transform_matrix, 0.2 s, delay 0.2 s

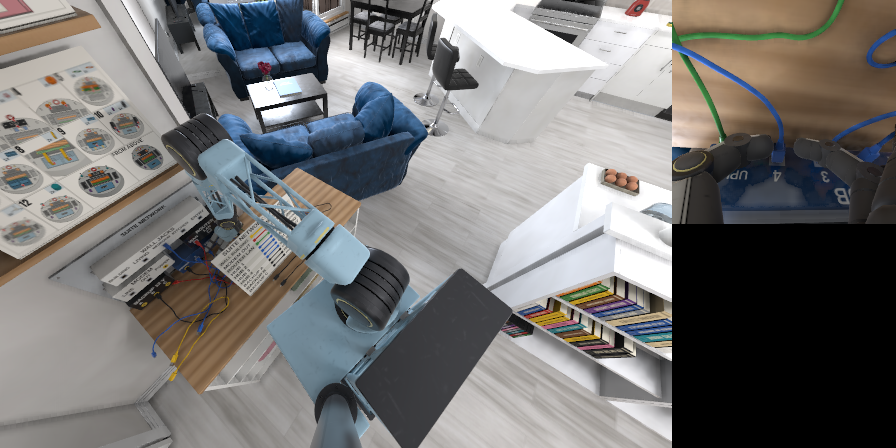R 793 200 877, 34 17 -92, -32 95 6, 21, tips 0 -24 159, 30 125 157, 0 21 160, -30 123 158. Base. Camera -8 159 1898, 41 -35 -84, -65 -76 0
matrix: -0.884 -0.318 0.342 0.793 -0.275 0.947 0.169 0.200 -0.377 0.056 -0.924 0.877; gripper: 0.021; thumb: 0.000 -0.024 0.159; index: 0.030 0.125 0.157; middle: 0.000 0.021 0.160; ring: -0.030 0.123 0.158
base: 0.000 0.000 0.000

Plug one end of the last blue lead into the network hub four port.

matrix: -0.887 -0.324 0.329 0.798 -0.278 0.943 0.182 0.196 -0.369 0.070 -0.927 0.875; gripper: 0.024; thumb: 0.000 -0.027 0.160; index: 0.030 0.125 0.156; ring: -0.030 0.126 0.155
